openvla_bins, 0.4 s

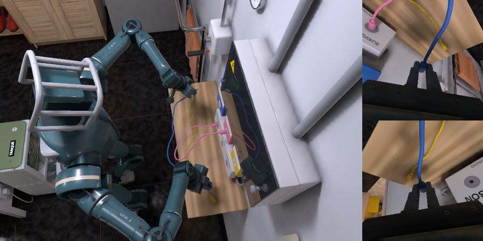R 119 287 1200, 53 47 71, 34 -88 33, 16. L 56 -140 1316, 47 17 87, -60 -66 45, 16. Base. Camera 1289, 1 -45 -89

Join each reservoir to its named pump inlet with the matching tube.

138 108 131 136 106 75 0 144 136 95 123 160 178 1 128 128 128
